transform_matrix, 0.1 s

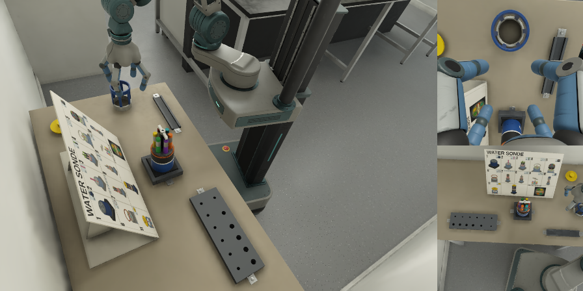R 486 -18 179, 0 1 -100, -87 50 1, 94, tips 0 -57 158, 56 0 157, 0 57 157, -57 0 158. Camera 525 795 819, -32 -57 -76, -94 31 16
matrix: -0.500 -0.866 -0.002 0.486 -0.866 0.500 0.010 -0.018 -0.007 0.007 -1.000 0.179; gripper: 0.094; thumb: 0.000 -0.057 0.158; index: 0.056 0.000 0.157; middle: 0.000 0.057 0.157; ring: -0.057 0.000 0.158

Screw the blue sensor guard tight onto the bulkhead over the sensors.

matrix: -0.502 -0.865 0.003 0.501 -0.865 0.502 0.005 -0.071 -0.006 0.000 -1.000 0.161; gripper: 0.095; index: 0.057 0.000 0.157; middle: 0.000 0.057 0.158
